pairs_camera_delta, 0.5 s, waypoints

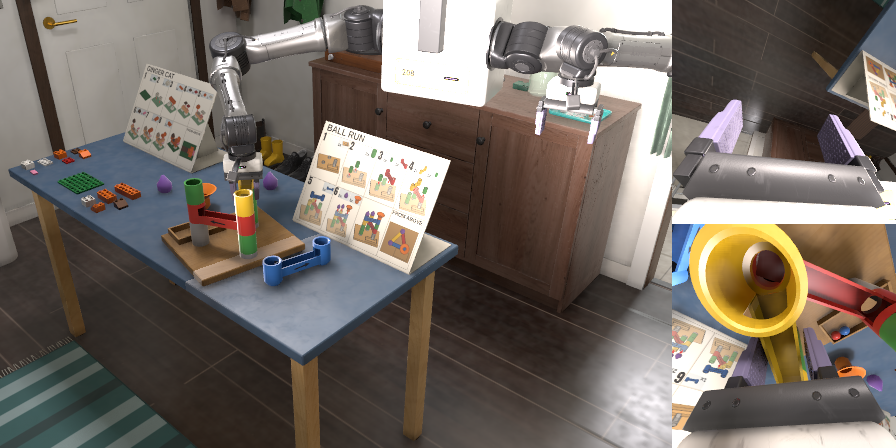R -234 -80 1661, 1 87 50, -100 5 -7, 46. L 477 -193 1328, 1 87 50, -87 -24 43, 94. Base. Camera 915, -1 -87 -50

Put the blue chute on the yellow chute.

R: position x=+7 y=-33 z=-21 rotation rx=+0.0 ry=+2.1 rz=+1.2 | L: position x=+0 y=+0 z=+0
